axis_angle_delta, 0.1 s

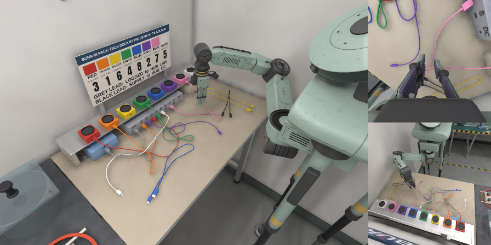R 652 -55 965, 1 0 -100, 83 -55 1, 20. Base. Camera 150 638 1582, 49 -56 -67, -76 -66 -1

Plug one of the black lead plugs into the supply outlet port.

position: -1.6 -1.9 -0.3; rotation: -0.04 0.05 1.00 9.3
